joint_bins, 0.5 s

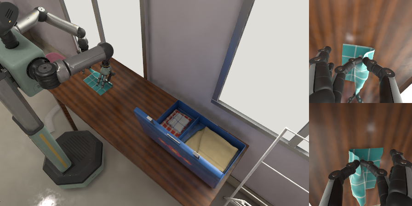R joints 87 10 -124 77 -59 11 -25, 510 -82 84, -15 -1 -99, -99 -6 15, 0, tips 0 -11 145, 23 78 145, 0 6 147, -23 87 142. L joints 84 26 -116 85 -60 5 -27, 506 142 90, -13 -9 -99, 99 5 -13, 0, tips 0 14 144, 23 -78 145, 0 -2 146, -23 -77 145. Torso joints 854. Base. Camera -193 -1177 1452, 45 39 -80, 65 -76 0

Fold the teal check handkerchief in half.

118 133 127 142 134 111 136 0 128 128 128 128 128 128 128 128 128 128 128 128 116 132 126 141 136 111 136 0 128 128 128 128 128 128 128 128 128 128 128 128 128 128 128 128
